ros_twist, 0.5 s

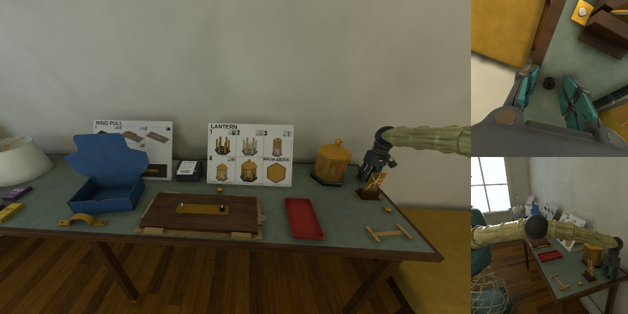R 825 -718 783, 1 0 -100, 2 100 0, 48. Camera 140 -6 1350, 85 -5 -52, -6 -100 0

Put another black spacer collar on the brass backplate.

twist: {linear: {x: 0.000, y: -0.001, z: 0.000}, angular: {x: 0.00, y: 0.00, z: 0.00}}
gripper: {position: 0.012}
